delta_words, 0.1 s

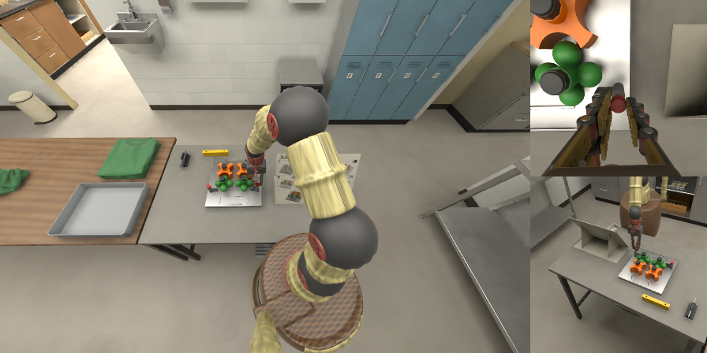R -40 823 498, 0 100 0, 100 0 5, 20. Base. Camera 1738, 0 84 55, 100 0 0

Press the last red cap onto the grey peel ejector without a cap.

R right 1 away 1 close 9 B500500500
